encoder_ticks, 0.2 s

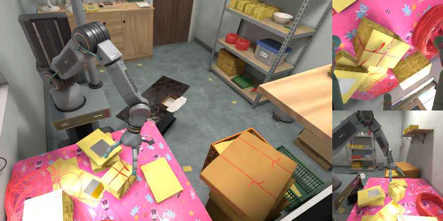R joints -34 41 106 146 -48 -39, 534 173 170, 28 -39 -88, 48 -74 48, 142, tips 0 -89 143, 77 44 143, -77 44 143. Torso joints 449. Camera 1012 89 922, -64 36 -68, 44 90 6
1664,2517,3258,3713,1498,1603,142,0,-89,143,77,44,143,-77,44,143,449

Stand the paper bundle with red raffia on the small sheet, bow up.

1670,2519,3257,3718,1487,1600,142,0,-89,143,77,45,142,-76,44,142,449
